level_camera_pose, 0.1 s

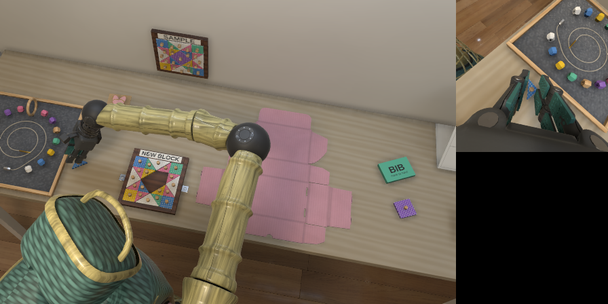R -467 1367 709, -49 86 -15, -28 1 96, 22. Base. Camera 2251, 3 88 47, 100 -3 0
R383842427451586485472501596022 B500500500

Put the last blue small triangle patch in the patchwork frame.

R380847428451585481463500593022
